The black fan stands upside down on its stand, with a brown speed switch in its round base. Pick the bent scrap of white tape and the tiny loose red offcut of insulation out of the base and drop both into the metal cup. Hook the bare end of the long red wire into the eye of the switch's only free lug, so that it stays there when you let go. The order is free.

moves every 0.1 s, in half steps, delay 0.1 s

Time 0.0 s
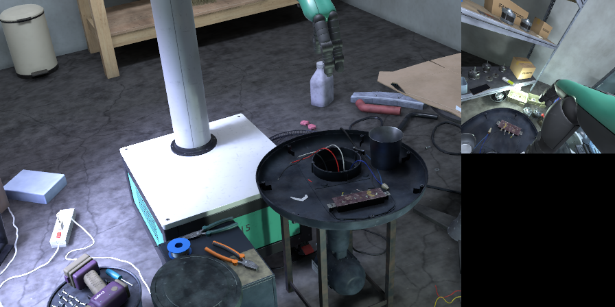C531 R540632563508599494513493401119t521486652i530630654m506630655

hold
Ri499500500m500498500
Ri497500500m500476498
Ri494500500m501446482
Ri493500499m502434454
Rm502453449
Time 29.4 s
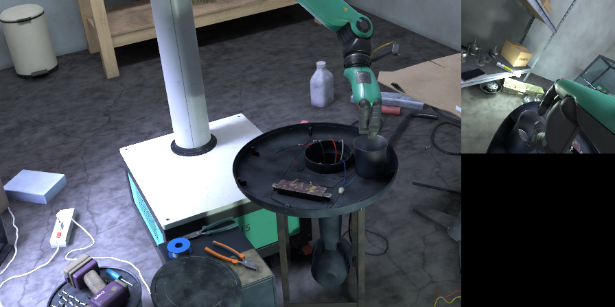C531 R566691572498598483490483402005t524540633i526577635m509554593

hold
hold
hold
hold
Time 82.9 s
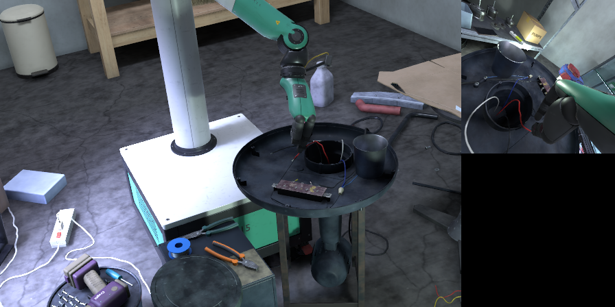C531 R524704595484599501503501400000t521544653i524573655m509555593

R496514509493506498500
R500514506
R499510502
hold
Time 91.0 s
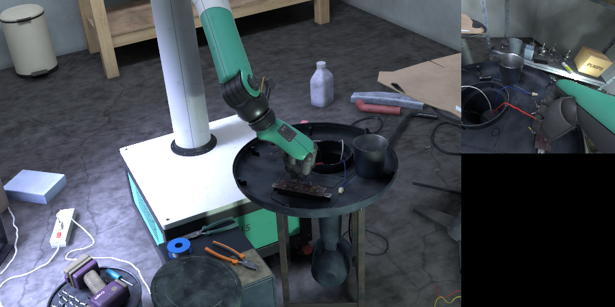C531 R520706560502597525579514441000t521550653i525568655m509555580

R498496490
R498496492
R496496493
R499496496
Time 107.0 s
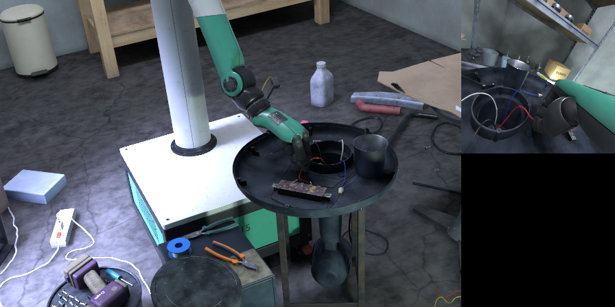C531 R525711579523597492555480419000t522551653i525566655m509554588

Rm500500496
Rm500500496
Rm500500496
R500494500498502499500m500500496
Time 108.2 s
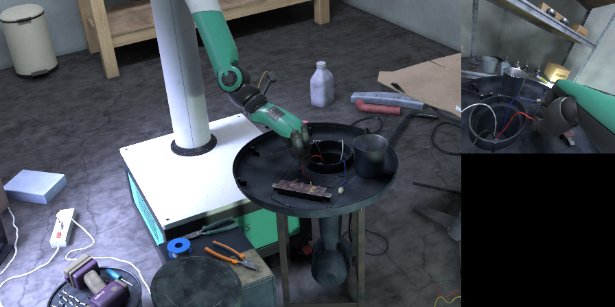C531 R525706578531595497554480418000t522551653i525566655m509556579

R504496493512494499500
R504498493514494498500
R505498495515494500500
R505498495515492502500
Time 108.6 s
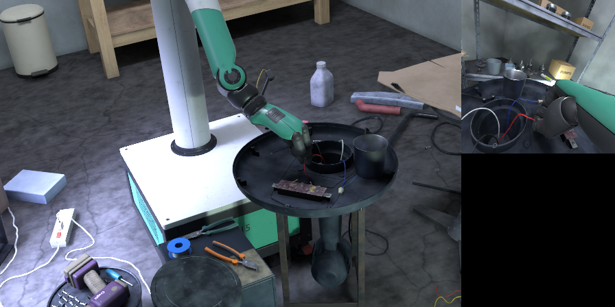C531 R526705577532594507557487419000t522551653i525566655m509556579

R504498493517488504500
R506498490518486508500
R506500492519486512500
R507500494520486515500
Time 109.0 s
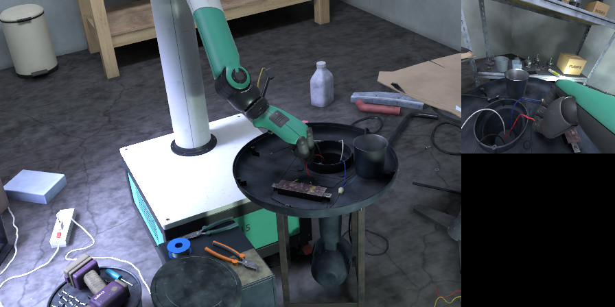C531 R527705576527594522564500423000t522551653i525566655m509556579

R509498494521486517500
R510498491520486522500
R510498491520486528500
R510498491516488531500
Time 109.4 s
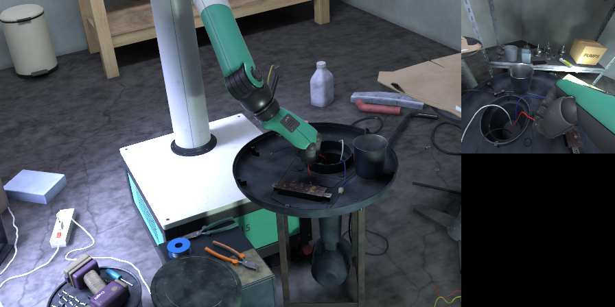C531 R528705575510592539570521432000t522551653i525566655m509556579

R511498493513490534500
R511500495509494535500
R511500495503498534500
R512500497498500533500
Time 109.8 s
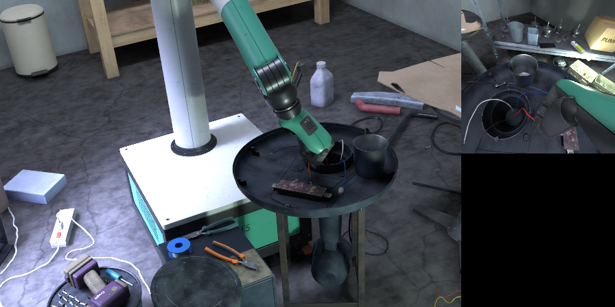C531 R530704574484587546565545439000t522551653i525566655m509556579

R510500499494502533500
R508500498490502527500
R508500498488502519500
R506500500491502513500
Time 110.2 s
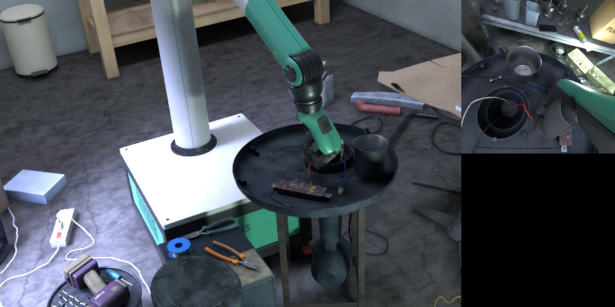C531 R531704574467584543554554436000t522551653i525566655m509556579

R502500500496500507500
R500500500499500504500
hold
hold
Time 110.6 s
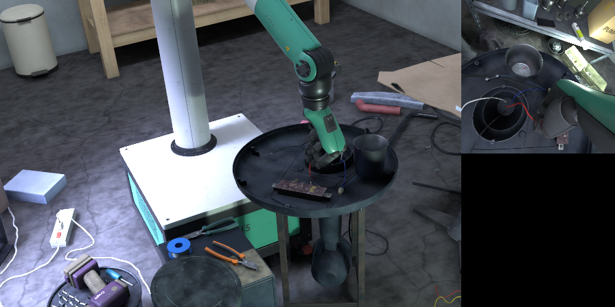C531 R531704574461583540550555433000t522551653i525566655m509556579

hold
R502500500499498502500
R504498499495496505500
R506496499494492510500
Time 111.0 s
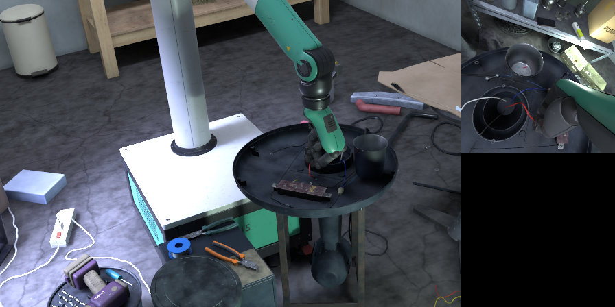C531 R531704574460583539550556433000t522551653i525566655m509556579

R506496500493490512500
R508494498491488515500
R508494500489488515500
R508494498489488513500
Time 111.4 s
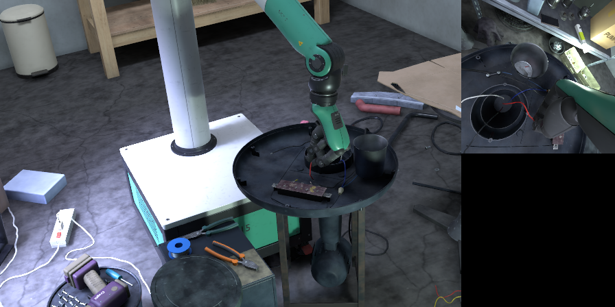C531 R532703573449580530549556434000t522551653i525566655m509556579

R504494499490490511500
R502496500493494506500
R502498500497496503500
R502500501499498502500
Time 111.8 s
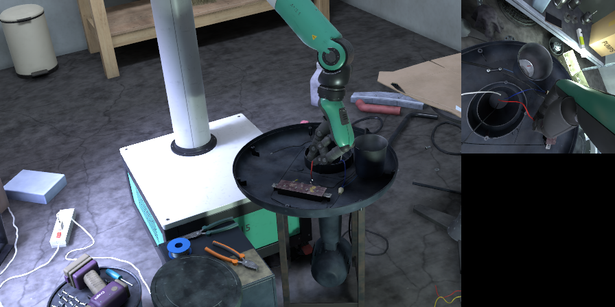C531 R533702572442579522550555433000t522551653i525566655m509556579

hold
hold
hold
R495502497
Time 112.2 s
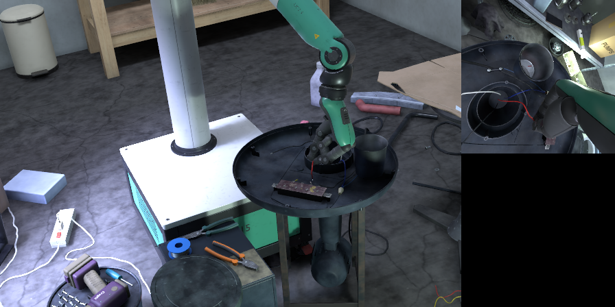C531 R533702573441578521550555433000t522551653i525566655m509556579

R491506496
R491508498500500498500
R496508499499500496500
R504508501497498497500
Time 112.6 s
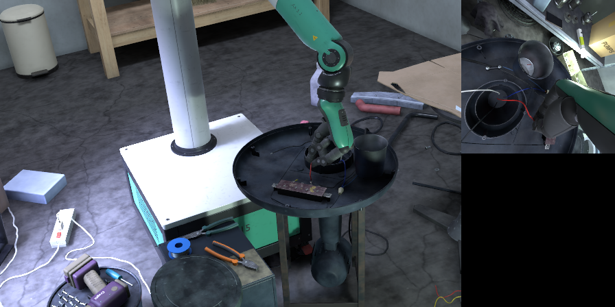C531 R532703572442579521550555433000t522551653i525566655m509556579

R515506500497498495500
R515504502497498495500
R509506504499500494500
R507506504499500494500
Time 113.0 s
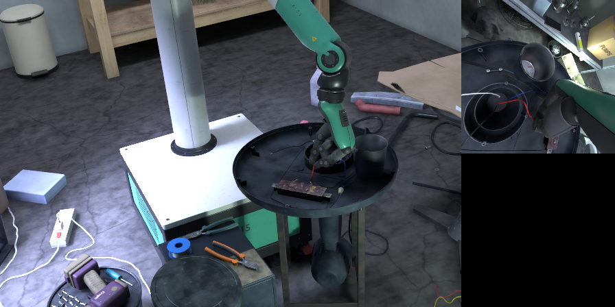C531 R534705572445581518553551433000t522551653i525566655m509556579

R503506503
hold
R502500500500500498500
hold
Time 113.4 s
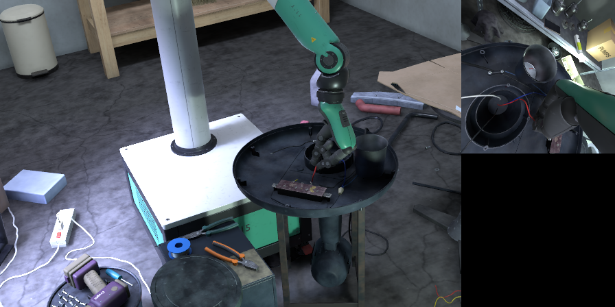C531 R535706573446583518554550432000t522551653i525566655m509556579

hold
hold
hold
Rt500509497i501491497m500499501
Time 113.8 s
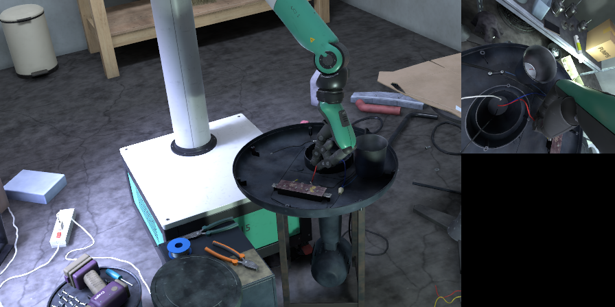C531 R535706573447583518554549432000t522551653i525566655m509556579

Rt500502499i500497499m500499506
Rt500495500i499505500m500500507
Rt500492500i499507500m500498510
Rt501492500i499508500m500499509
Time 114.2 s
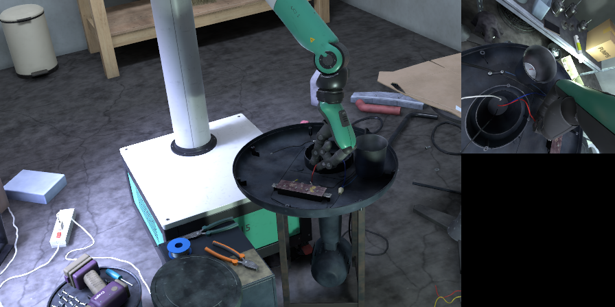C531 R535706573447583518554549432000t521547653i524570655m509555586

hold
Rt500498500i500501500
hold
Rt500501500
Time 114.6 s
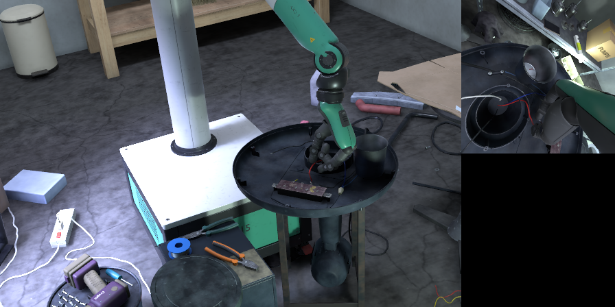C531 R535706573447583518554549432002t521542653i524574655m509554593

hold
hold
hold
R500500498502498500500
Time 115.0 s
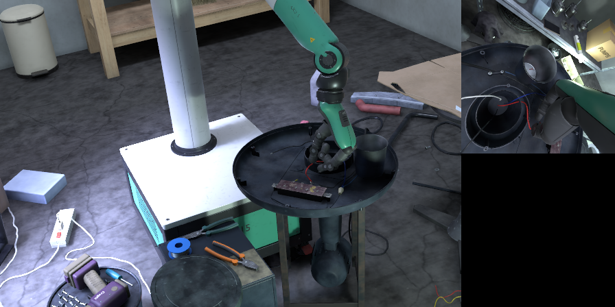C531 R535706573447583518554549432000t521543653i524573655m509554593

R500500498503494495500
R498500499506492490500
R494500500507490486500
R495498497505486480500
